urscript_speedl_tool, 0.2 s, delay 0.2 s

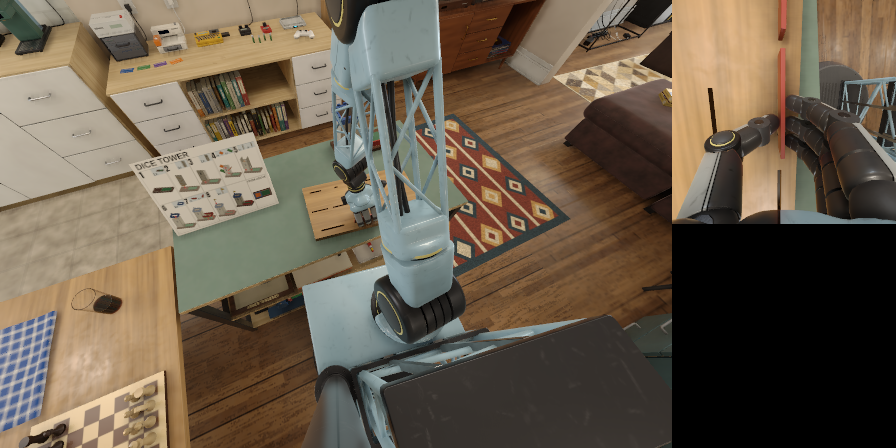R 119 792 483, 27 96 -8, 24 -14 -96, 5, tips 0 -18 176, 30 9 178, 0 10 178, -30 11 178. Camera 844, 0 87 49, 100 0 0

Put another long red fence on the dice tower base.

speedl(in_tool([0.003, 0.002, -0.003, 0.00, 0.00, 0.00]), a=5)
rq_move(255)
set_thumb([0.000, 0.063, -0.043])
set_index([0.000, -0.039, -0.019])
set_middle([0.000, -0.036, -0.021])
set_ring([0.000, -0.040, -0.020])
